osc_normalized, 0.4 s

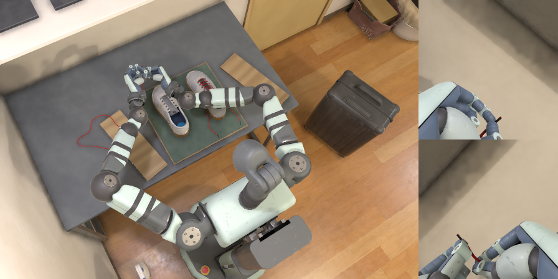R 671 73 1061, 50 86 13, 87 -50 0, 0, tips 12 35 105, 15 42 105, 5 37 56, -8 35 50. L 673 66 1094, 49 -87 -1, -87 -49 0, 0, tips 14 -32 90, 16 -43 92, 5 -37 56, -8 -35 50. Base. Camera -30 280 2260, 27 -23 -94, -51 -86 6

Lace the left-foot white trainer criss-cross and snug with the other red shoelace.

[-0.006, -0.029, -0.039, -0.048, -0.014, 0.021, 1.00, 0.000, 0.000, 0.000, 0.000, 0.000, 0.000, 0.000, 0.000, 0.000, 0.000, 0.000, 0.000, -0.074, 0.158, -0.051, 0.110, -0.061, -0.099, 0.77, -0.003, 0.051, 0.005, -0.011, -0.065, 0.004, 0.000, 0.013, 0.019, 0.000, 0.007, 0.022, 0.000, 0.000, 0.000]
